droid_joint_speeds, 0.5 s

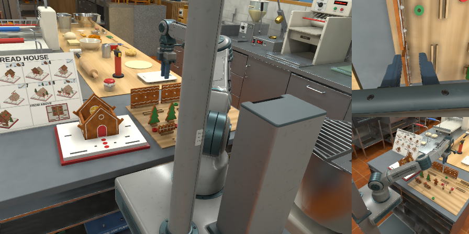R joints -135 -69 -104 56 -64 91 98, 688 -211 167, 0 1 -100, -100 0 0, 26. Torso joints 571. Base. Camera -429 406 603, 75 -47 -46, -50 -87 8

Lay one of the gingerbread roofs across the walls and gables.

[-0.09, -0.12, -0.06, -0.28, -0.06, -0.01, -0.20, 0.76, 0.000, 0.000, 0.000, 0.000]
